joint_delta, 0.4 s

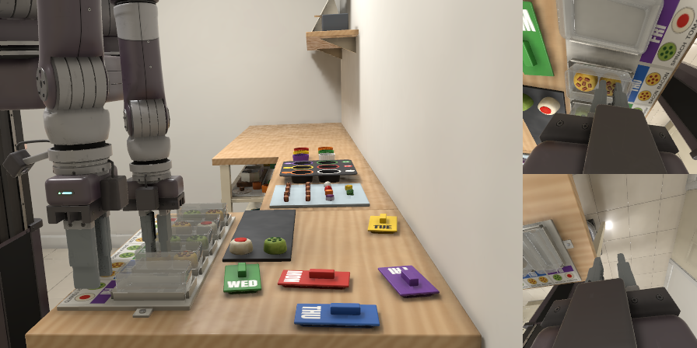R joints 47 36 44 110 0 -10 -48, 225 -369 108, 0 0 -100, 0 -100 0, 28. L joints -61 47 51 78 -4 4 -25, 222 -97 46, 1 -1 -100, -100 0 -1, 15. Torso joints 919. Base. Camera 487 -948 330, -9 98 -18, 100 9 -4

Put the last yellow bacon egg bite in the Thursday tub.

R500499500501501501500500 L489497509500492496518500 B500500500
